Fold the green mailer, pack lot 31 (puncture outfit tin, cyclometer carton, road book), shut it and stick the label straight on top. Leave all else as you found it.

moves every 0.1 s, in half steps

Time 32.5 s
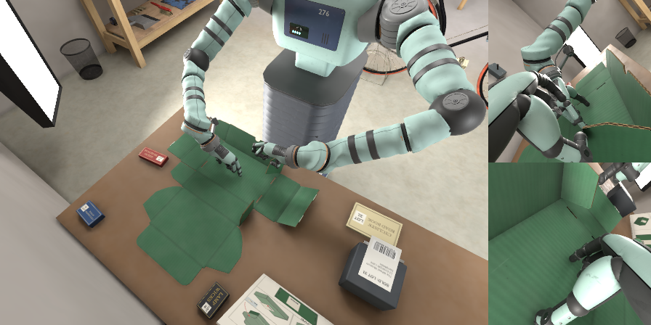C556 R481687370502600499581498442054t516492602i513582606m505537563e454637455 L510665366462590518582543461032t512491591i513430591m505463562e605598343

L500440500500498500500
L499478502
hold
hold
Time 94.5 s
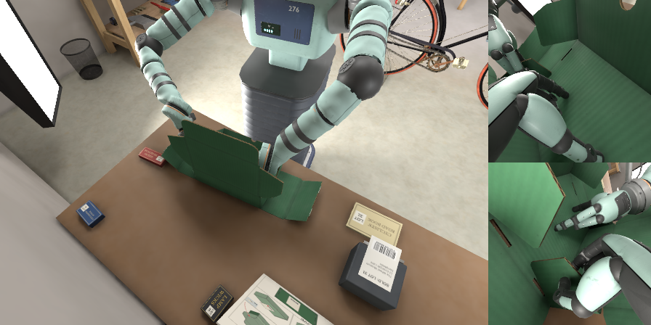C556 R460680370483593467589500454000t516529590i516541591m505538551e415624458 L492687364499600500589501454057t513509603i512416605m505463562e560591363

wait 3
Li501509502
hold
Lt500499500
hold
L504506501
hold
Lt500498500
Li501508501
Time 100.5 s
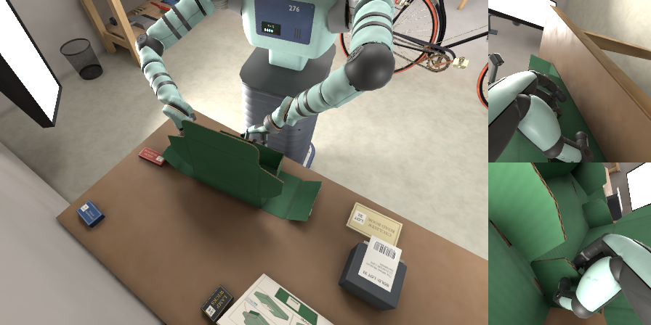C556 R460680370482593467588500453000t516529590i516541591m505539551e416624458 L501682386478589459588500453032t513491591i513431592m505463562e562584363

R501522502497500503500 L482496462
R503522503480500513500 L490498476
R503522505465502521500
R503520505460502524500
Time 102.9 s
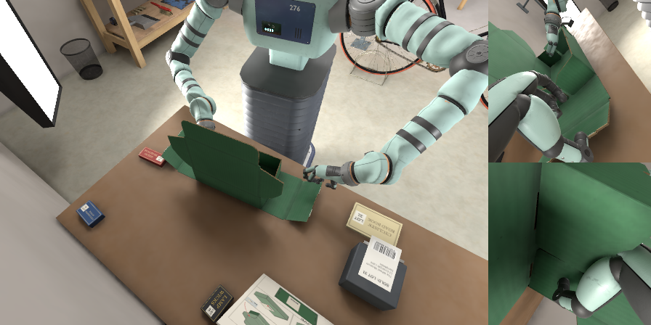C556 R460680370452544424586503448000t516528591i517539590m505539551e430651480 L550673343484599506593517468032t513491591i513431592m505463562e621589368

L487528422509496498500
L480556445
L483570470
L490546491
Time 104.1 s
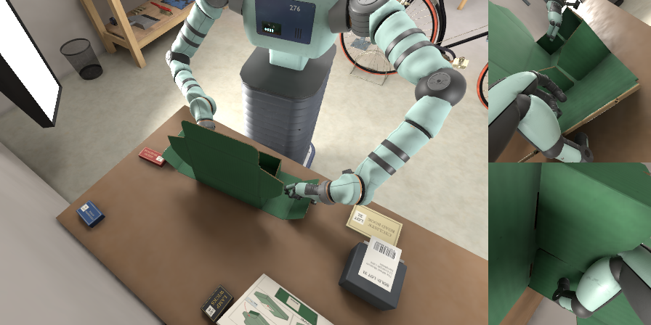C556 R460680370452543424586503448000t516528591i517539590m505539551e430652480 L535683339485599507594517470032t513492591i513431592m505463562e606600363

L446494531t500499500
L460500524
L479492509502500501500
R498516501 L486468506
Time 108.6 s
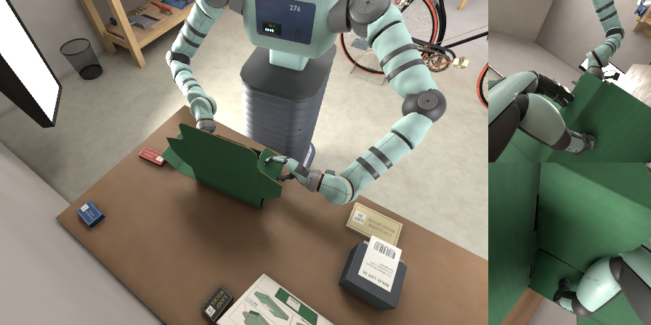C556 R460680370452544424585504448000t515528591i517539590m505539551e430652480 L517669356430568524555572456057t512495605i517425606m504425605e608617367

L485510508482494468500t500504499i501496499
L486512506483494466500t500503500
L486514504486494463500t500502500
L486516504488496461500t501500500
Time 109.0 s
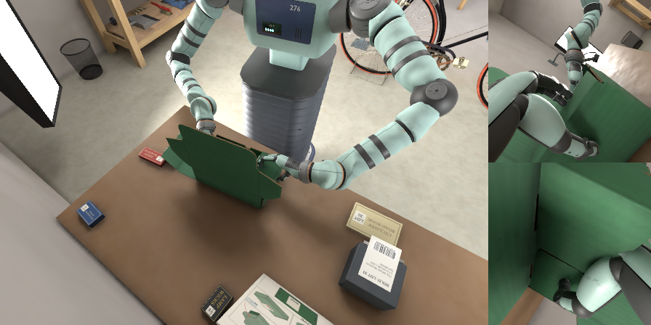C556 R460680370452544424585504448000t515528591i517539590m505539551e430652480 L515672357449585511572549452065t512500604i518422605m503423605e607607364

L487518503490496462500t500498500
L487518501491494464500i500501500
L492512500494496478500i500501501
Li500502501
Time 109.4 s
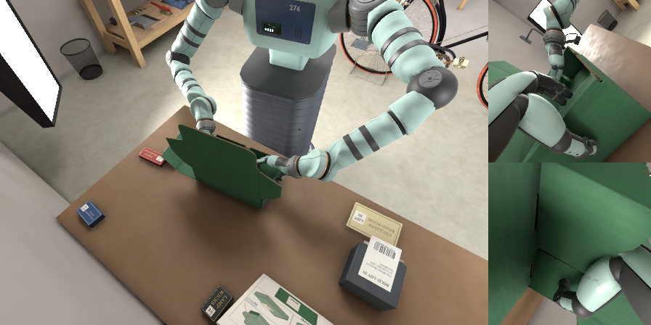C556 R460680370452544424585503448000t515528591i517539590m505539551e430652479 L513676357470595504583528452064t513498604i518422605m503423605e600598361

hold
Li499502500
Li499503500
Lt500497500i499501500
L501502498501500498500t500495500
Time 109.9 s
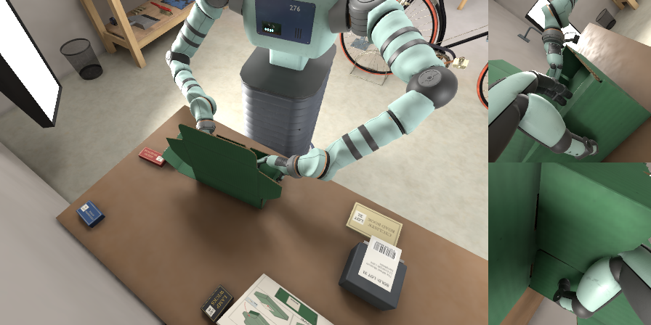C556 R460680370452544424585504448000t515528591i517539590m505539551e430652480 L513676357471595504583528452063t513498604i518422605m503423605e599598361

L501504496t500495500
L501506496t500495500
L503506497t500494500i500506501m500503500
L503506497t500494500i500507501
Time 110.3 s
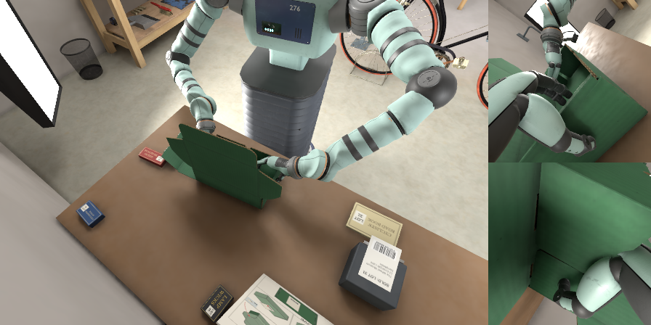C556 R460680370452544424585504448000t515528591i517539590m505539551e430652479 L514677357471596504584527452059t513493604i518421605m503422605e599598361

L503506497i500508501m500505500
L503506497501500498500t500496500i500508500m500505500
L503506497t501496500
L503506497t501496500i500507500m500504500
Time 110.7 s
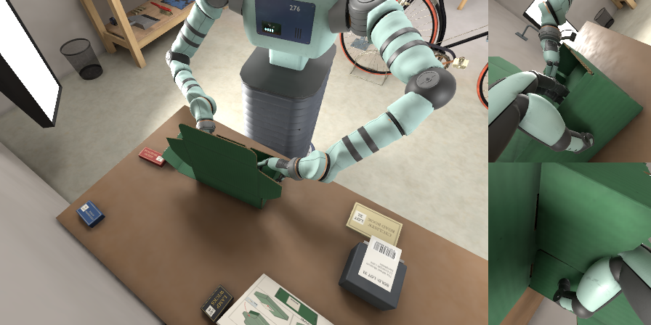C556 R460680370452544424585503448000t515528591i517539590m505539551e430652479 L515678357472596504584526452052t513489604i518425605m503426605e599599361

L503506497t501496500i500507500m500504500
L503504497t500496500m500504500
L505504497t500496500i500507500m500504500
L505504495i500507500m500504500
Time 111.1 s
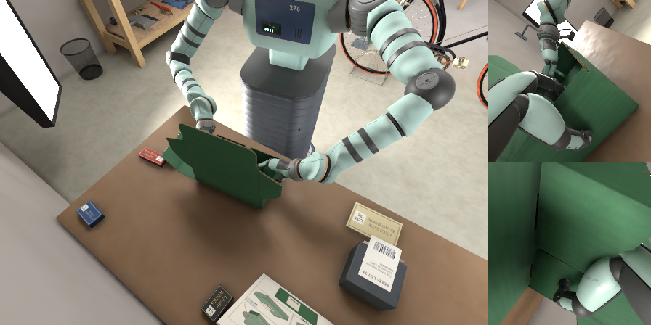C556 R460680370452544424586503448000t515528591i517539590m505539551e430652479 L515680357472596504584526452046t513486604i518427605m503428605e599600361

L504504495t500496500m500504500
L503504497t500496500
L503504497501500498500t500496499i500506499m500503499
L505506495t500496499i500507499m500504499
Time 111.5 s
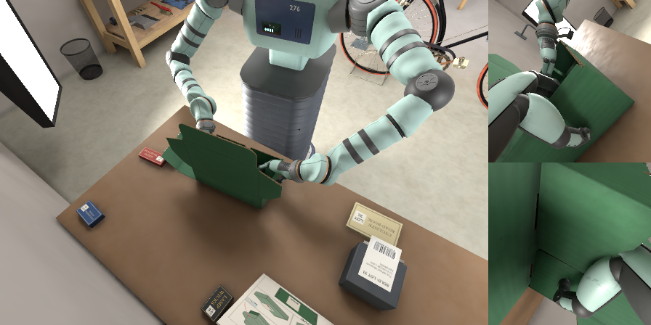C556 R460680370452544424586503448000t515528591i517539590m505539551e430652479 L516681356473596504584526452040t513483604i518430605m503430605e599600361

Lm500504499
L503504497t500497500
L505504495t500497500i499507500m500504500
L505504495t500496500m500504500
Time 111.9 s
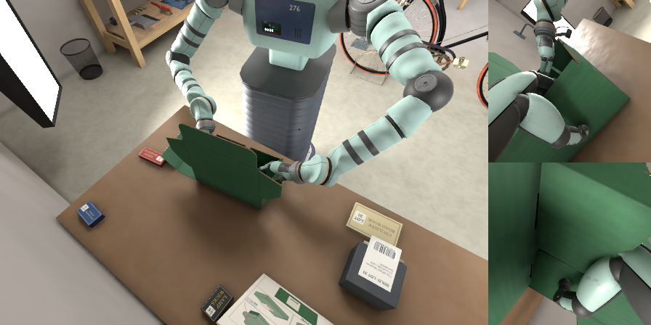C556 R460680370452544424586503448000t515528591i517539590m505539551e430652479 L517682356473596504584526452035t513479604i518431605m503432605e599601361

L505504495t500495499i500509500m500505500
L505506495t500494499i500509499m500506499
Lt501494498i500510499m500506499
L503504497t501494499i500511499m500506499
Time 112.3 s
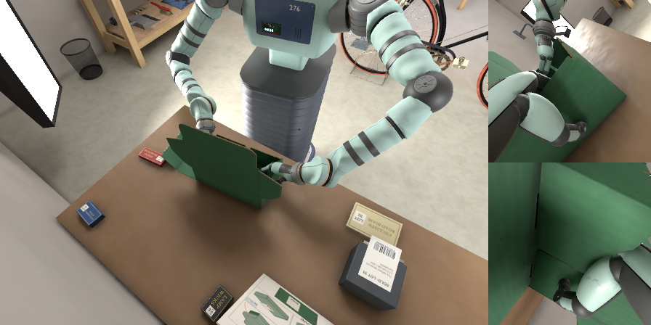C556 R460680370452544424586503448000t515528591i517539590m505539551e430652479 L517683355473596505584526452029t513475603i518434605m503434605e599602361

Lt501494498i500511498m500506499
Lt501493498i499512498m500507499
Lt501492498
Lt501491498i499512498
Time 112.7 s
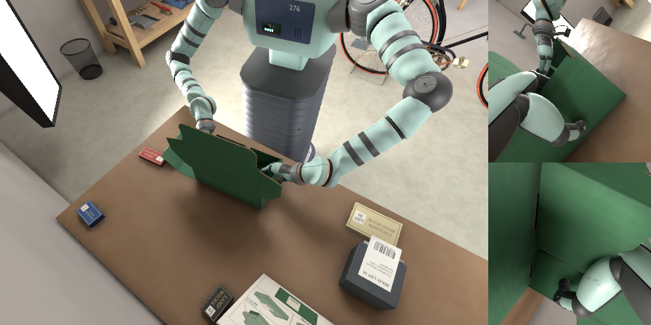C556 R460680370452544424586503448000t515528591i517539590m505539551e430652479 L517683355473596505584526452026t513474603i518435605m503435605e599602361

Li500513498
Lt501490497m501507499
Lt501489496i500514497m501507498
Lt501488496m501508498
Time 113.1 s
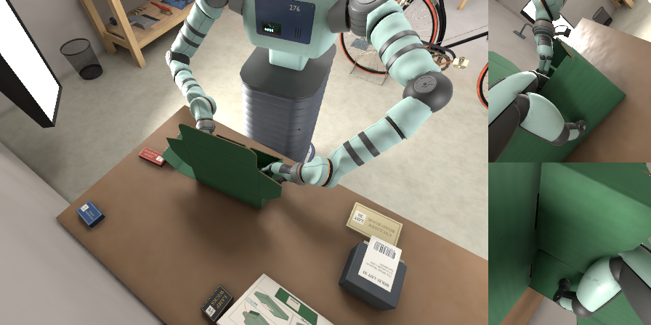C556 R460680370452544424586503448000t515528591i517539590m505539551e430652479 L517683355473596504584526452025t513473603i518436605m504436605e600602361

Lt501487496i499515497m500508498
Lt502486495i499515497
L502500499501500498500t502485495i499516497m500508498
L501502498499500496500t502485494
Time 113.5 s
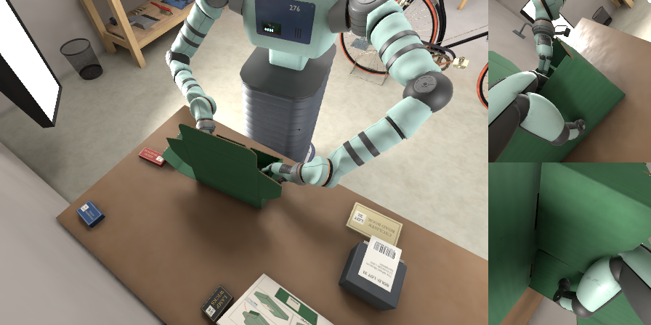C556 R460680370452544424586503448000t515528591i517539590m505539551e430652479 L518683355474596504584525452023t513472603i518436605m503436605e599601361

L499504498496498491500t502484494i500517496m500509498
L498506499495498488500t502481492i500520495m500511497
L498506499493500488500
L498508499493500488500t503479491i499519494m500510497
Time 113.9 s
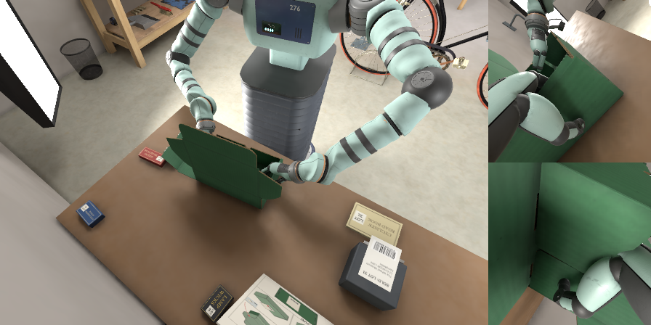C556 R460680370452544424586503448000t515528591i517539590m505539551e430652479 L518684355481598500586516452018t513471602i518441605m503440604e596597360

L498508499495498488500t503478491i499519495m500510498
L498510501495500488500t503477490i499519494
L496512501493500488500
L496518499496500491500
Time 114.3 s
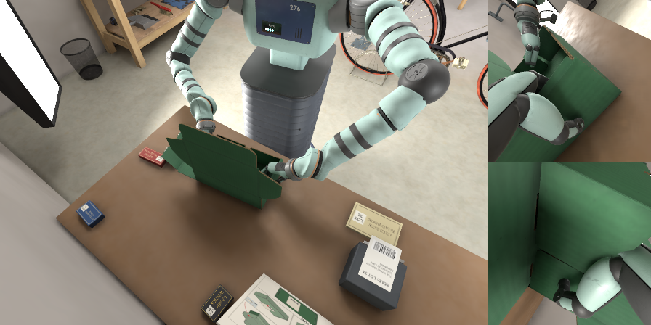C556 R460680370452544424585503448000t515528591i517539590m505539551e430652479 L518684355490599495588507453013t513470602i518444604m503444604e591592359

L498526499
L498532499
L498536501
L496532501
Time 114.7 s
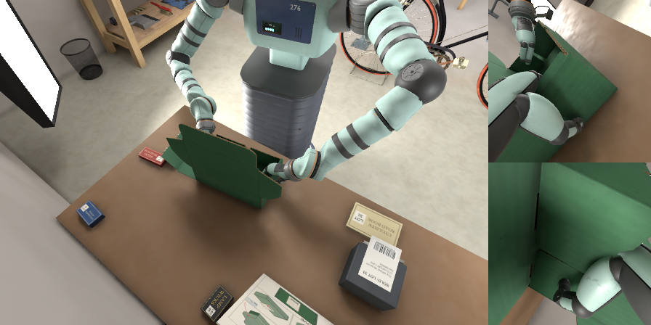C556 R460680370452544424586503448000t515528591i517539590m505539551e430651479 L518686355491599495588505453010t512469602i518447603m503446603e590594359

hold
hold
L498514499505502505500
L498506499509502513500
